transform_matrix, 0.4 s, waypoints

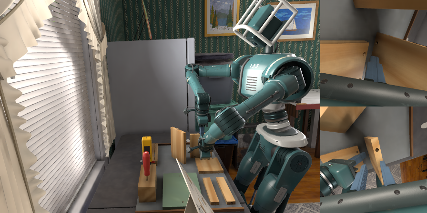R 337 -74 903, 0 -21 -98, -2 -98 21, 31. L 338 -55 787, 0 -72 -70, -1 -69 72, 0. Base. Camera 555 1122 1351, 0 -97 -23, -100 1 -4
right matrix: 1.000 -0.022 -0.005 0.337 -0.023 -0.977 -0.210 -0.074 0.000 0.210 -0.978 0.903; gripper: 0.031
left matrix: 1.000 -0.015 -0.003 0.338 -0.012 -0.695 -0.719 -0.055 0.008 0.719 -0.695 0.787; gripper: 0.000
base: 0.000 0.000 0.000

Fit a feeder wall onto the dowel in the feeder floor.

right matrix: 1.000 -0.026 -0.005 0.337 -0.026 -0.978 -0.206 -0.075 0.001 0.206 -0.979 0.910
left matrix: 1.000 -0.013 -0.004 0.338 -0.012 -0.696 -0.718 -0.055 0.007 0.718 -0.696 0.787
